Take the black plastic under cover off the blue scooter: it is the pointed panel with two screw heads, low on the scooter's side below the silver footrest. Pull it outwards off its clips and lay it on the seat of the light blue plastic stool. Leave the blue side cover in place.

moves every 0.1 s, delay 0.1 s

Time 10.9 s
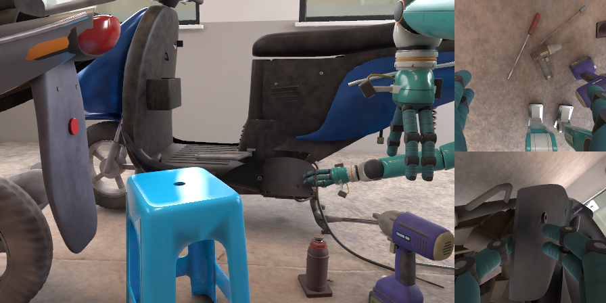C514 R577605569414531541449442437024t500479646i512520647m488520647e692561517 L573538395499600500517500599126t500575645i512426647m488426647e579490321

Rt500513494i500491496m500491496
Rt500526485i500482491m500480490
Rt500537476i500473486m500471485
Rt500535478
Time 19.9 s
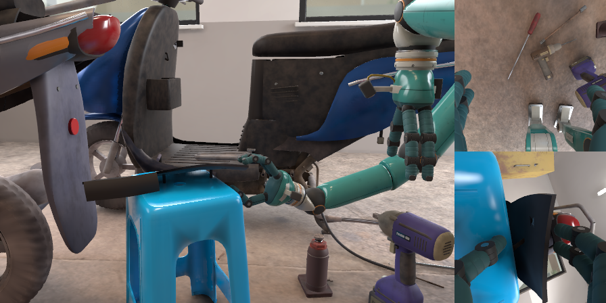C514 R507562450416459465537409519054t500464645i512535647m488535647e625557477 L573538395499600500517500599126t500575645i512426647m488426647e579490321

R525496511503500494500
R531491515503500492500
R534483518504500491500
R532478518504500491500
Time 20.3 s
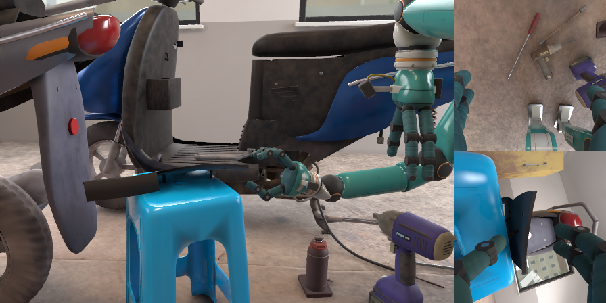C514 R517560455413468464529405515054t500464645i512535647m488535647e641566485 L573538395499600500517500599126t500575645i512426647m488426647e579490321

R526476517503500492500
R518478514502499494500
R512482510502499496500
R507488506
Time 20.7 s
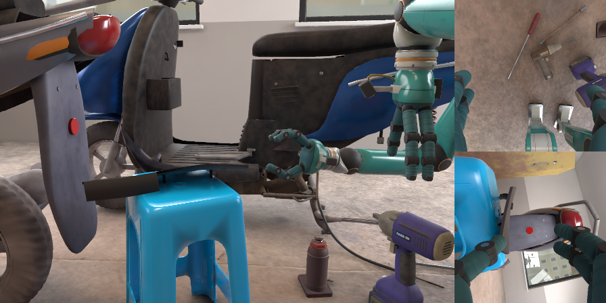C514 R529550462409482462516402510054t500464645i512535647m488535647e653565505 L573538395499600500517500599126t500575645i512426647m488426647e579490321

R503494503
R500499501500500500500
hold
hold
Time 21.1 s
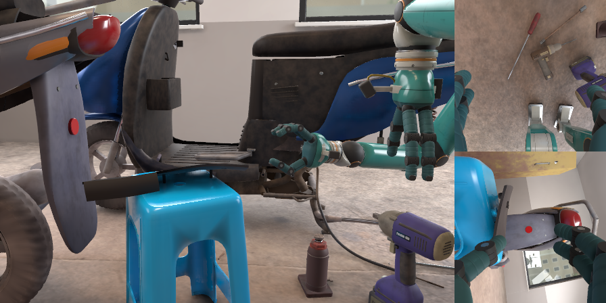C514 R530548463409483462515402509054t500464645i512535647m488535647e654563510 L573538395499600500517500599126t500575645i512426647m488426647e579490321

hold
hold
hold
hold
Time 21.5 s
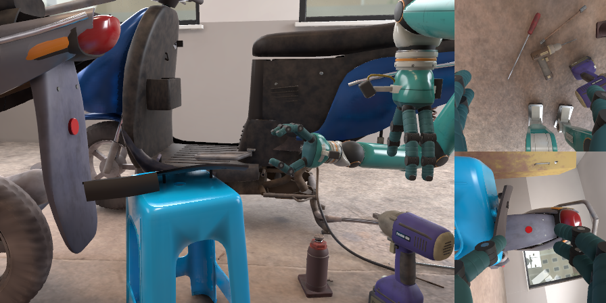C514 R530548463409483462515402509054t500464645i512535647m488535647e654563510 L573538395499600500517500599126t500575645i512426647m488426647e579490321

hold
